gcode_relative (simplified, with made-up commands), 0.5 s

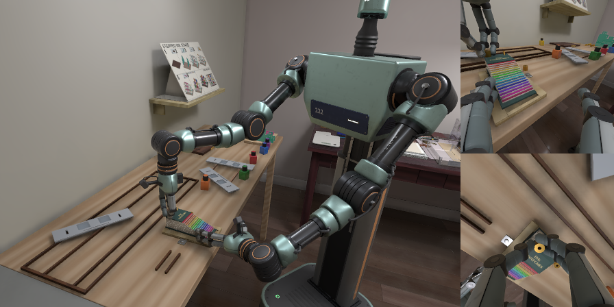R 659 -164 68, 0 0 -100, -12 -99 0, 4, tips 0 -11 145, 12 5 145, -12 16 147. L 532 -55 33, -5 -98 -21, -100 5 0, 126, tips 0 75 145, 12 -74 147, -12 -73 147. Base. Camera 957 594 615, -52 -76 -39, -83 55 5

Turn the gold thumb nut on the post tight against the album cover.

T1 G91 G1 X-1.9 Y-0.4 Z1.5 A0.0 B0.0 C3.9 S19.2
T1 M100 (thumb) 0.0 -6.4 0.3
T1 M100 (index) 0.0 10.7 1.2
T1 M100 (middle) 0.0 5.7 0.3
T2 M100 (middle) 0.0 -1.3 -0.5
